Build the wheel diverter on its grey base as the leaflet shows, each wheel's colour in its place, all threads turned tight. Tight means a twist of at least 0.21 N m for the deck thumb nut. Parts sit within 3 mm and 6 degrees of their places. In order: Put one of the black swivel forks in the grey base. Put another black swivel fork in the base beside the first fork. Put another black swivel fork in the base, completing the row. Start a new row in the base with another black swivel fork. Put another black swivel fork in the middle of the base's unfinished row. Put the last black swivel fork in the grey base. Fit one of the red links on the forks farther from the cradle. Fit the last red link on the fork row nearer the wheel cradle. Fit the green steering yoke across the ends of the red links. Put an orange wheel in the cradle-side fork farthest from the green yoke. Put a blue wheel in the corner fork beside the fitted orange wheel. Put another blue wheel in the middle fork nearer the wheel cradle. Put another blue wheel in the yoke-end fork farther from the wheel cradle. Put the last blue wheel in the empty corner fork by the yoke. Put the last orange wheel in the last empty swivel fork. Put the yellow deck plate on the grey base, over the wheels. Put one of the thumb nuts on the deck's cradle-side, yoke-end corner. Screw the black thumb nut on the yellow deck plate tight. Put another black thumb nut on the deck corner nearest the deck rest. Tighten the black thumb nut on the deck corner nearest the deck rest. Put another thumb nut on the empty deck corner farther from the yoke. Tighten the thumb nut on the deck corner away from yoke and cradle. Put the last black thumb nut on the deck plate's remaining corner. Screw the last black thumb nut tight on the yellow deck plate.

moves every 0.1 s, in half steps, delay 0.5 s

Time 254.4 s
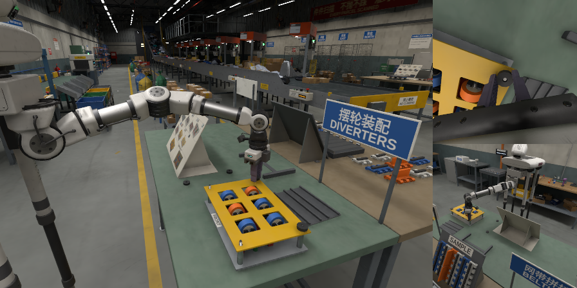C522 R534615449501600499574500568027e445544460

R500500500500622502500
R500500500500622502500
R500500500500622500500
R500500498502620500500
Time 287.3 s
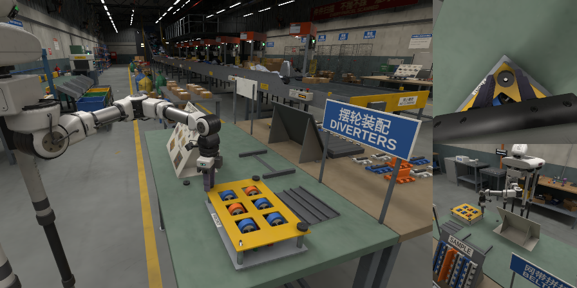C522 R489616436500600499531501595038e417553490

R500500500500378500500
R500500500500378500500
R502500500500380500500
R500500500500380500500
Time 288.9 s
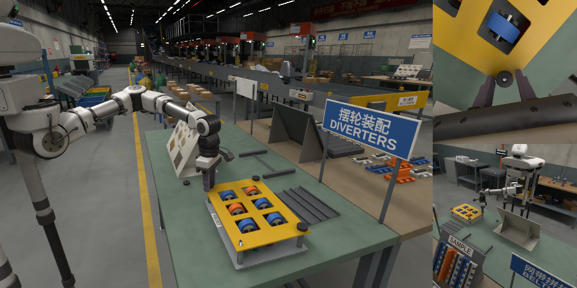C522 R490616436500600499480499402038e417544488

R498500500500378500500
R500500500500378500500
R500500500500380500500
R500500500500380502500
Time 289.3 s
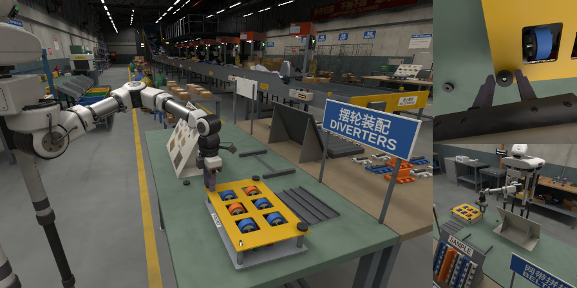C522 R490616436500600499560499420038e417540487

R500498500500386502462
R500500500500424500500
hold
hold
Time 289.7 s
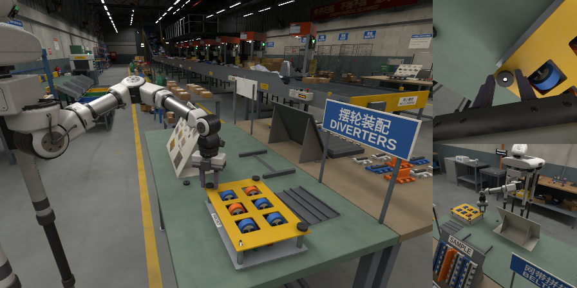C522 R489616436500600499600499492038e417535485

hold
hold
hold
hold
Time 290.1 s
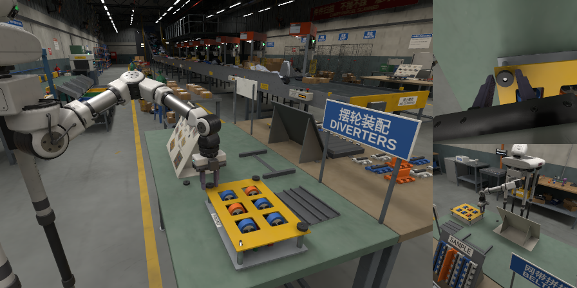C522 R490616436501600499590500544028e417531484

R498500500500546500500
R498500500500594500500e499530512
R498500500500620500500
R498500500500622500500
R500500500500622500500
R500500500500622500500
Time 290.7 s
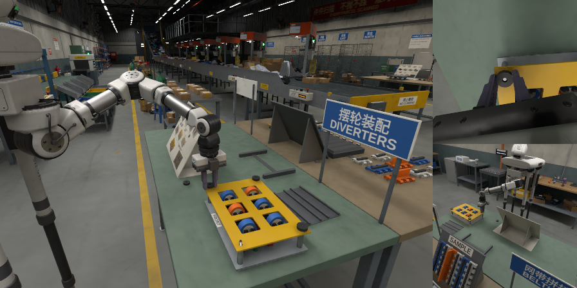C522 R490616436501600499593500536027e417532484

R500500500500622500500
R500500500500622500500
R500500500500622500500
R500500500500622500500
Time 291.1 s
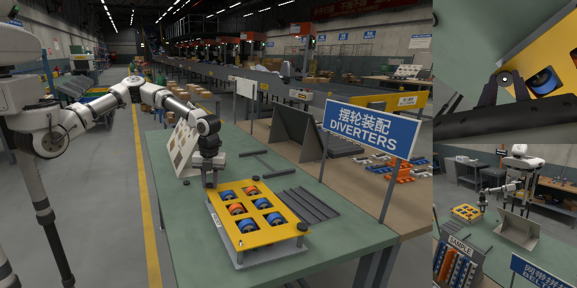C522 R490616436500600499593499464027e417538486

R500500498500622500500
R500500498498622500500
R500500498498622500500
R500500498498620498500
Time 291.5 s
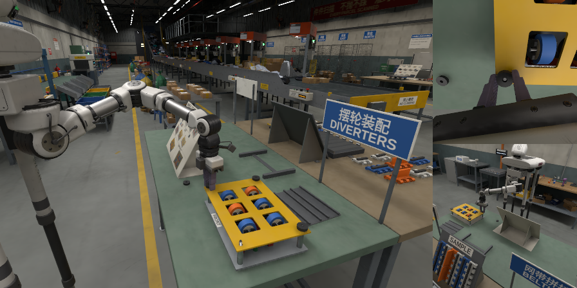C522 R490616436500600499535499406027e417542488

R500500498498620500500e500524504
R500500498500622500500
R500500498500622500500
R500500498498622500500
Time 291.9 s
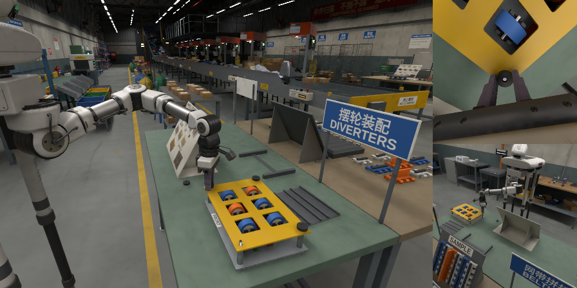C522 R490616436500600499453499412027e417545488

R500502496498622500500
R500502496498622500500
R500502496498620500500
R500502496498620500500
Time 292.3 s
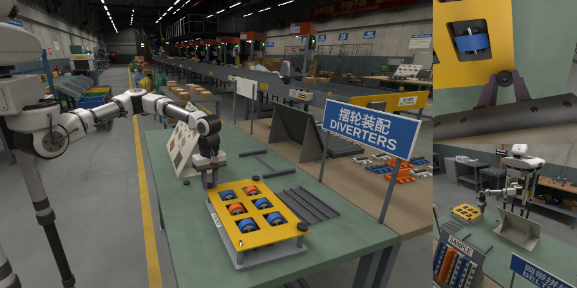C522 R490616436500600500403500477027e417549489

R498502496498622500500
R498502496498622500500
R498502498498622500500
R498502498498614500511
